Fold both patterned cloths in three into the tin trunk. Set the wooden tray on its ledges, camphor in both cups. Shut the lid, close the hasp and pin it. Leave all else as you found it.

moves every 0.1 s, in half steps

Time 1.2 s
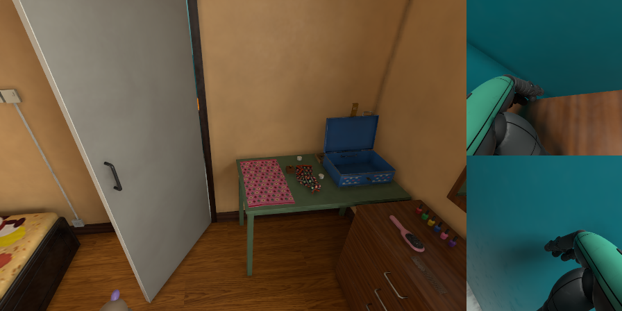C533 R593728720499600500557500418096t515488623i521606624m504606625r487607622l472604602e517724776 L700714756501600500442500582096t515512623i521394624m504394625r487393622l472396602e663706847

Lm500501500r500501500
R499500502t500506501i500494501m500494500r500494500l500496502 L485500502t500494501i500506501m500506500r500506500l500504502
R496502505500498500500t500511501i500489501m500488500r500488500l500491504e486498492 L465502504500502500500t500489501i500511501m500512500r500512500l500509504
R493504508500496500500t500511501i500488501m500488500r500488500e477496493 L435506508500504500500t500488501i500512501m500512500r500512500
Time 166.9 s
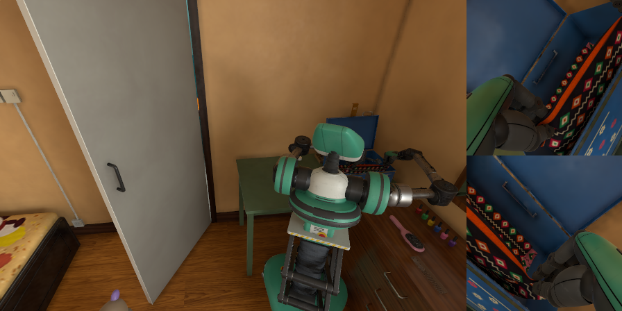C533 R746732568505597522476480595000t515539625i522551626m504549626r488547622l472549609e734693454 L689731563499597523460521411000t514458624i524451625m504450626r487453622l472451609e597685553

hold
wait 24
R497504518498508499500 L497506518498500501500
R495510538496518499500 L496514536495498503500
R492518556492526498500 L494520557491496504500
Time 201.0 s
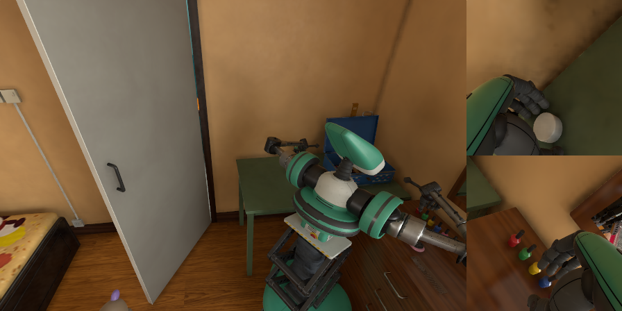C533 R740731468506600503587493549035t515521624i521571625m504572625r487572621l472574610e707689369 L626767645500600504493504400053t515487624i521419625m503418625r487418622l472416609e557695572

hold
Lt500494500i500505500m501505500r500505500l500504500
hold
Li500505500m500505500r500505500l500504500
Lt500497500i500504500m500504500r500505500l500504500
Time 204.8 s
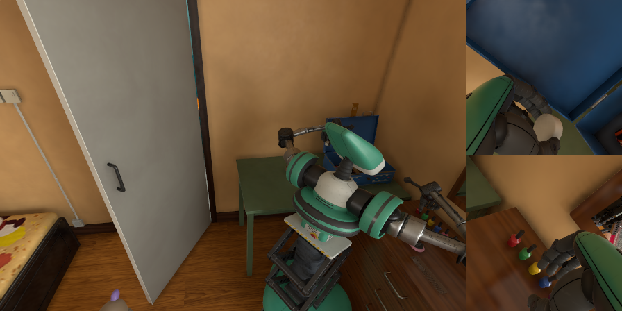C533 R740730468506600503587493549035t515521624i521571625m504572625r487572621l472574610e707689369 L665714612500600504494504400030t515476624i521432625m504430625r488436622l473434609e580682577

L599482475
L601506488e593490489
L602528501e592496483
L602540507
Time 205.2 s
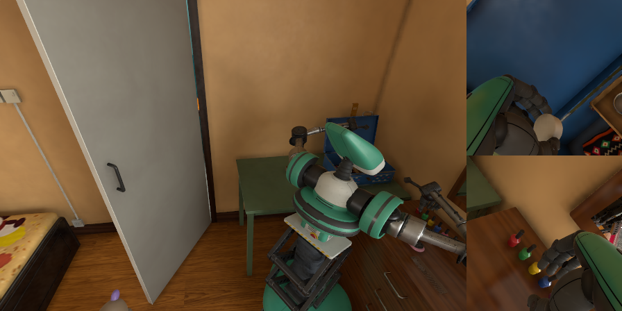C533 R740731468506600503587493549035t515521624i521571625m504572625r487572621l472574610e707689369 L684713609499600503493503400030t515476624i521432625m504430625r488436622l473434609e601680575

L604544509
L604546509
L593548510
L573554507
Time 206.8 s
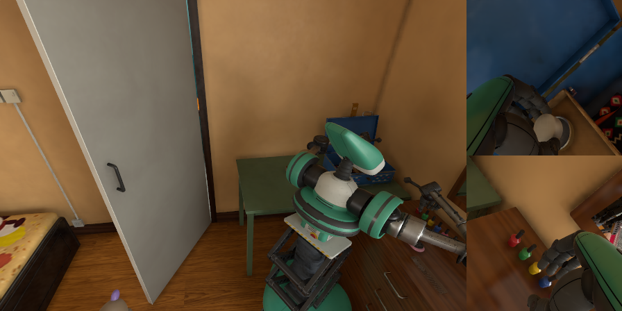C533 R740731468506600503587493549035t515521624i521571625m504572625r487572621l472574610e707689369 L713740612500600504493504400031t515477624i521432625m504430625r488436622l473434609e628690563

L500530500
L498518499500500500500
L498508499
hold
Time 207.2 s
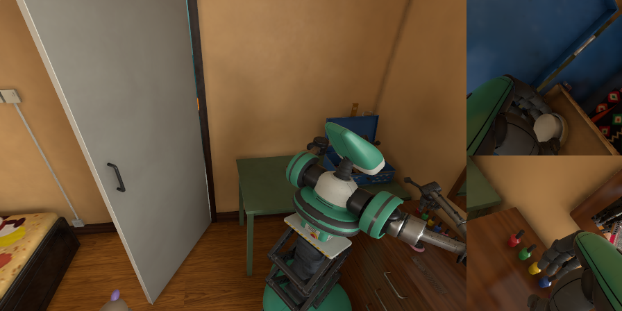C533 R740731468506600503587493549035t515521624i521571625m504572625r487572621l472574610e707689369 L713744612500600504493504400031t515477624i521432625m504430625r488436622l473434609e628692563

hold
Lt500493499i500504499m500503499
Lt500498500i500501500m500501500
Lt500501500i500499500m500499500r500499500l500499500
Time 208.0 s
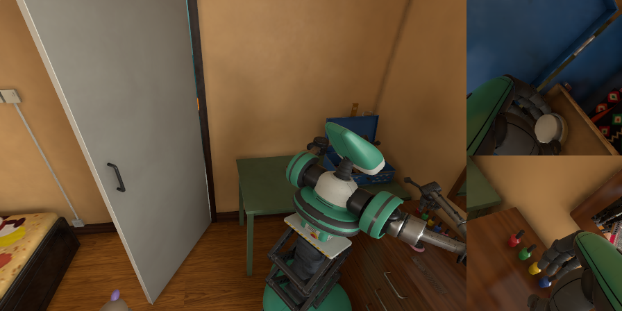C533 R740731468506600503587493549035t515521624i521571625m504572625r487572621l472574610e707689369 L713744612500600504493504400037t515480624i521428625m504427625r488432622l473430609e628692563

Lt500508500i500490500m500491500r500488500l500488500
Lr500488500l500489500
Lm500495500r500492500l500492500
Lm500495500
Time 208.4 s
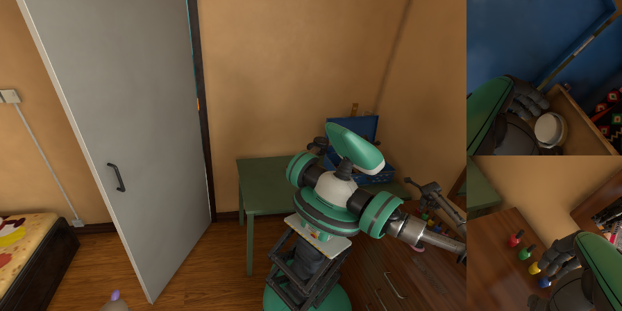C533 R740731468506600503587493549035t515521624i521571625m504572625r487572621l472574610e707689369 L713744612500600504493504400052t515487624i521419625m504421625r487419622l473416610e628692563

hold
Lm500495500
hold
Lm500495500
hold
Lm500495501
L499492504m500495501
L499482504
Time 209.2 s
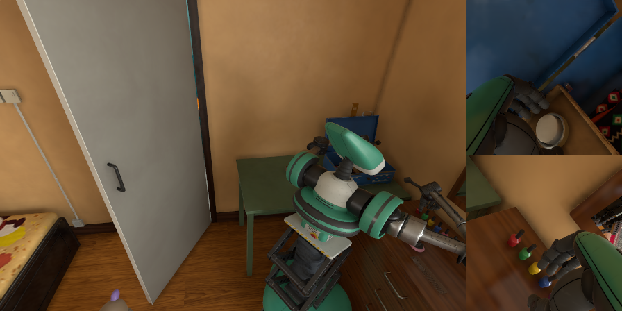C533 R740731468506600503587493549035t515521624i521571625m504572625r487572621l472574610e707689369 L713743612500600505493505400055t515488624i521419625m504416626r487418622l473416610e628692563

L499460502m500498500
L499440498500502500500m500502500
L488424492500508500500m500503500
L474424490500514500500
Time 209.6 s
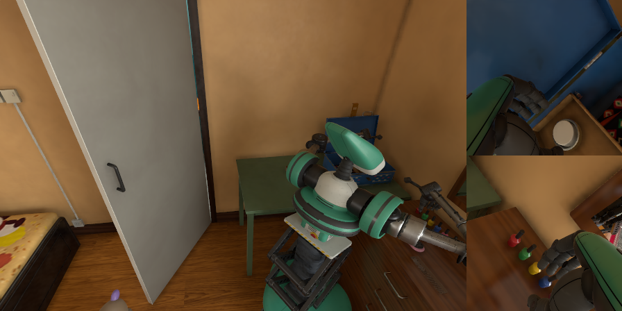C533 R740731468506600503587493549035t515521624i521571625m504572625r487572621l472574610e707689369 L712733612500600505491504401054t515488624i521419625m504417626r487418622l473416610e626687564

L458430486500524500500
L444440479498534499500e406474545
L436450475498540501500e398478541
L434456475498540501500
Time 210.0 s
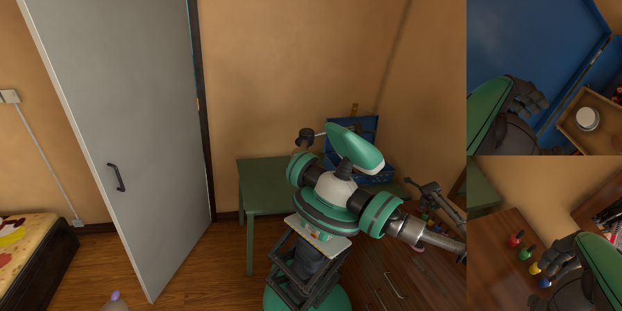C533 R740731468506600503587493549035t515521624i521571625m504572625r487572621l472574610e707689369 L700718607501600505466505406054t515488624i521419625m504418626r487418622l473416610e609682573

L437478473498540501500
L436498475498540499500
L436516475498540499500
L434522475498540501500
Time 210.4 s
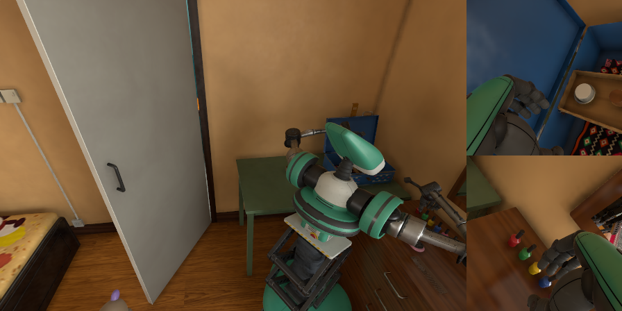C533 R740731468506600503587493549035t515521624i521571625m504572625r487572621l472574610e707689369 L687718602503600504441505419054t515488624i521419625m504418626r487418622l473416610e589684577

L434524475498540501500
L436524475498540501500
L436524475498540499500
L436524475498540499500
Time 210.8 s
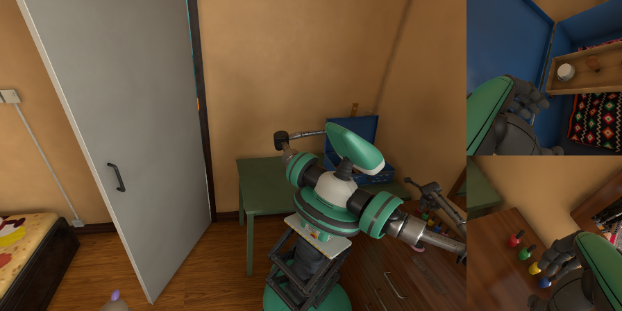C533 R740731468506600503587493549035t515521624i521571625m504572625r487572621l472574610e707689369 L676723597503600503423504436054t515488624i521419625m504418626r487418622l473416610e571688576

L436530475500540500500
L438540476499540502500
L438560476498538501500
L440578476498538501500
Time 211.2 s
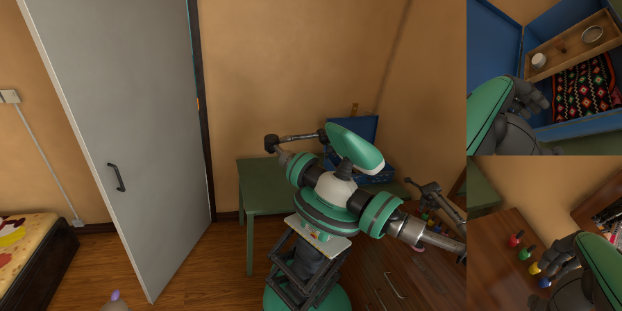C533 R740731468506600503587493549035t515521624i521571625m504572625r487572621l472574610e707689369 L661733591503600502407504464054t515488624i521419625m504418626r487418622l473416610e555690572

L440590478498536499500
L444590479498534499500
L453576482498528499500
L467558486498522501500
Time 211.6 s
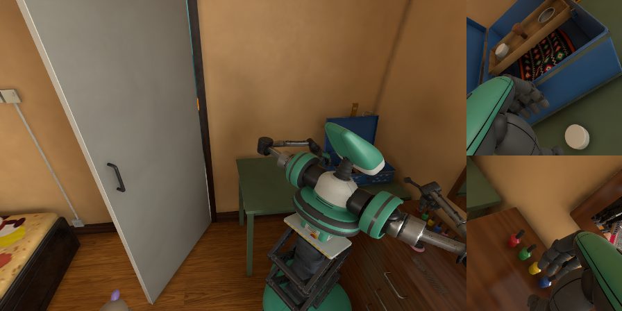C533 R740730468506600503587493549035t515521624i521571625m504572625r487572621l472574610e707689369 L650750587504600501401504486054t515488624i521419625m504418626r487418622l473416610e544692566

L483530493499512502500
hold
L498500499
hold
L500502500
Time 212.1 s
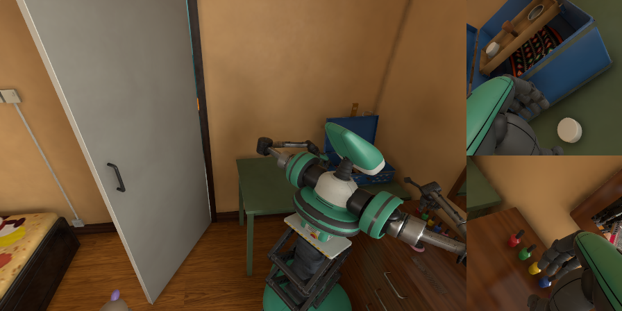C533 R740731468506600503587493549035t515521624i521571625m504572625r487572621l472574610e707689369 L649753587503600501401504489054t515488624i521419625m504418626r487418622l473416610e543692565

L501520496
L505538491
L507552492498500499500
L504554495
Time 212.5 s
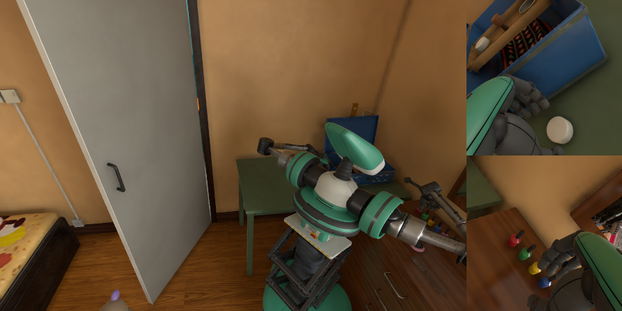C533 R740731468506600503587493549035t515521624i521571625m504572625r487572621l472574610e707689369 L650761586503600500401503489054t515488624i521419625m504418626r487418622l473416610e545692566

L501548496
L501534498
L500518500
hold
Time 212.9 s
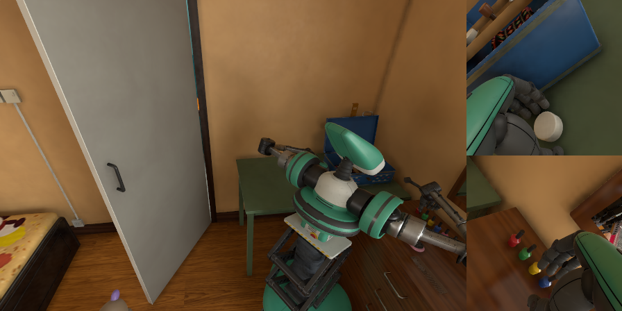C533 R740731468506600503587493549035t515521624i521571625m504572625r487572621l472574610e707689369 L650767585504600500401503489054t515488624i521419625m504418626r487418622l473416610e546694567

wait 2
Lt500495500i500505500m500505500r500505500l500503500
hold
Lt500495500i500505500m500506500r500505500l500503500
Lt500496500i500505500m500506500r500505500l500503500
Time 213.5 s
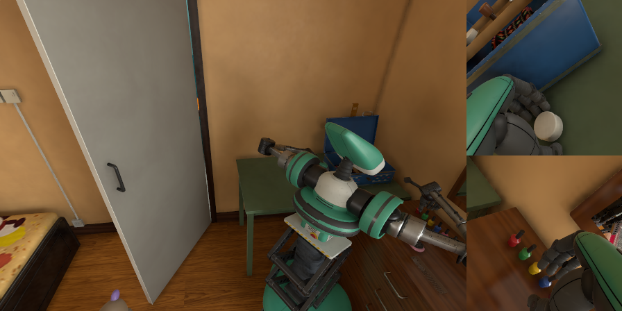C533 R740731468506600503587493549035t515521624i521571625m504572625r487572621l472574610e707689369 L650767585504600500401504489044t515483624i521424625m504424626r487423622l473419610e546694567

Lt500496500i500505500m500506500r500505500
Lt500496500i500505500m500506500r500506500l500503500
Lt500496500i500505500m500506500r500506500l500503500
Lt500496500i500505500m500506500r500506500
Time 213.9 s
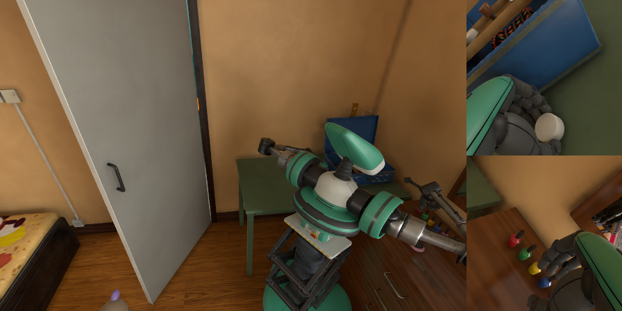C533 R740731468506600503587493549035t515521624i521571625m504572625r487572621l472574610e707689369 L650767585504600500401504489033t515479624i521430626m504431626r488431622l473423610e546694567

Lt500501500i500506500m500501500r500506500l499503500
Lt500495499i500502499m500502499r500505500l499507500
Lt501489498i500504499m500503499l500511500
Lt501483496i500505498m500504498
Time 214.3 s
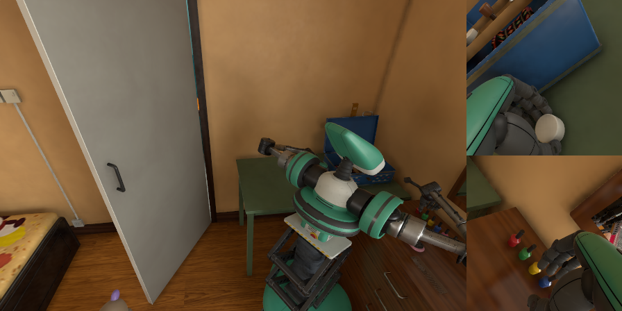C533 R740731468506600503587493549035t515521624i521571625m504572625r487572621l472574610e707689369 L650767585504600500401503489031t515479624i521432625m504432626r488437622l472431610e546694567

Lt501485497i499506498
Li499508498m500506498r500501500l500503499
Li499509498
Li500509498l500501500
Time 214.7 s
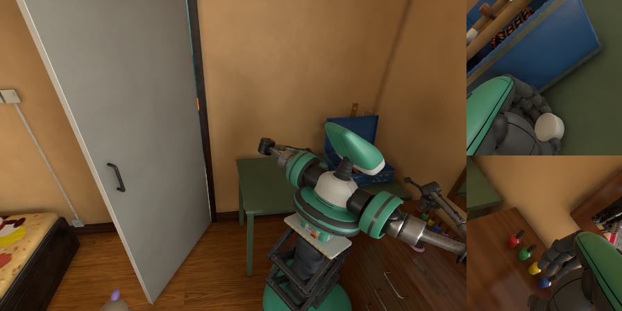C533 R740731468506600503587493549035t515521624i521571625m504572625r487572621l472574610e707689369 L650767585504600500401504489030t515477624i521432625m503432626r488438622l473437609e546694567

hold
L501492498
L501480498
L501458496
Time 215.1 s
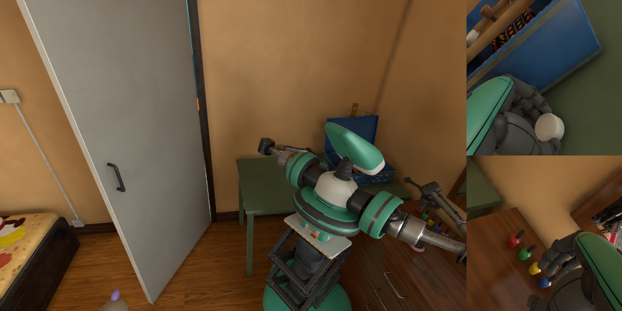C533 R740731468506600503587493549035t515521624i521571625m504572625r487572621l472574610e707689369 L650765585503600500401503489030t515477624i521432625m503432626r488438622l473437609e546693567

L505434489
L512414481
L517402472
L521398464
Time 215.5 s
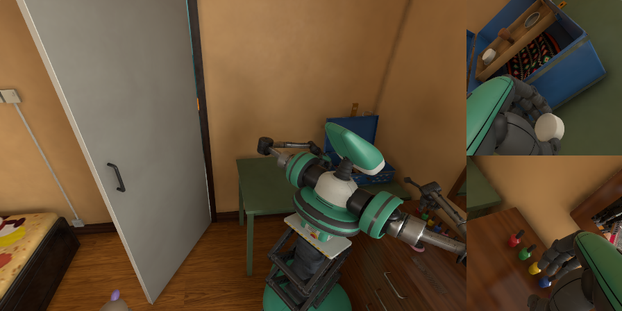C533 R740731468506600503587493549035t515521624i521571625m504572625r487572621l472574610e707689369 L652749582504600500401504489030t515477624i521432625m503432626r488438622l473437609e544692566

L524398459
L527400456
L528402454
L537416459e541488524
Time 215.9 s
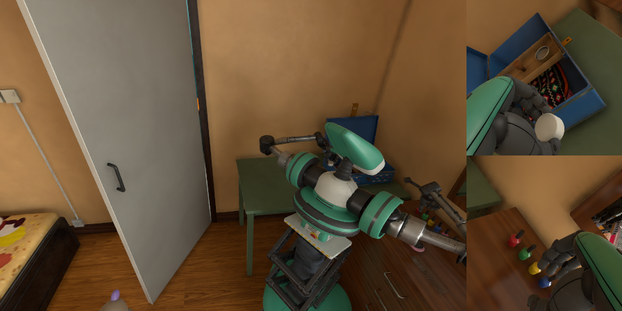C533 R740731468506600503587493549035t515521624i521571625m504572625r487572621l472574610e707689369 L657731574504600500401504489030t515477624i521432625m503432626r488438622l473437609e548690568

L551438467e558484531
L573464484e580482534
L594494500e594488534
L607508510t500486497
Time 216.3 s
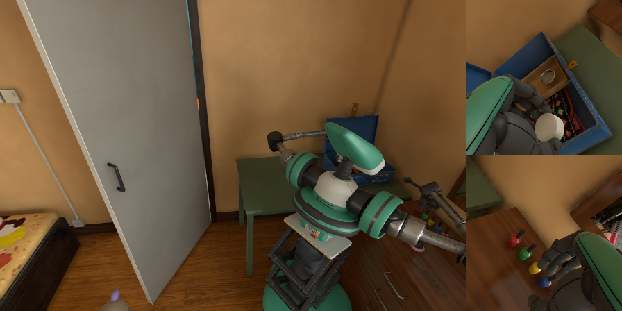C533 R740730468506600503587493549035t515521624i521571625m504572625r487572621l472574610e707689369 L672720569503600500401503489030t515477624i521432625m503432626r488438622l473437609e563687575

L609516511
L609516511
L609514511
L609514511e603496497
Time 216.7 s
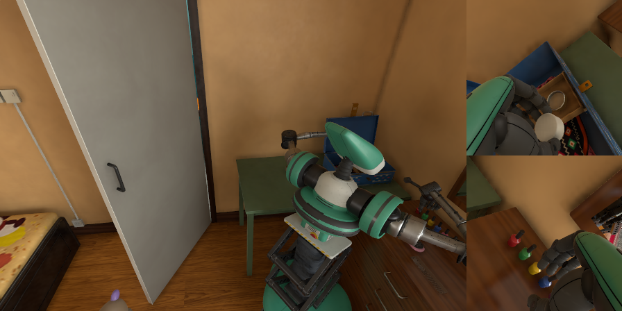C533 R740731468506600503587493549035t515521624i521571625m504572625r487572621l472574610e707689369 L695723571503600499401503489030t515477624i521432625m503432626r488438622l473437609e586687578

L609516513e605496489
L599522512e590504485
L576534510e572512483
L548540508
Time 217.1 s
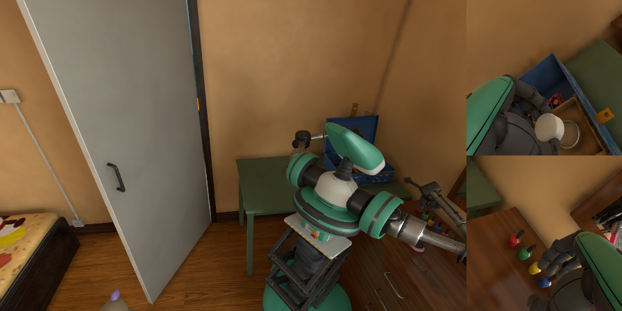C533 R740731468506600503587493549035t515521624i521571625m504572625r487572621l472574610e707689369 L715728573502600499401502489030t515477624i521432625m503432626r488438622l473437609e605687575

L522538504
L503532503
hold
hold
